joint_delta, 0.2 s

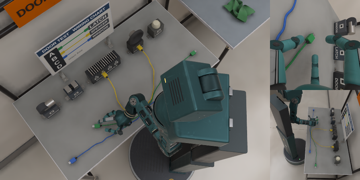R joints 49 -16 107 47 -106 -14, 377 -53 55, 85 20 -49, 44 -78 44, 58, tips 0 -37 152, 32 18 152, -33 19 152. Torso joints 811. Base. Camera 168 225 1445, 5 -33 -94, -99 -11 -1

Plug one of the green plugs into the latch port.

R490500496499501500501t500499500i500500500m500500500 B500500500
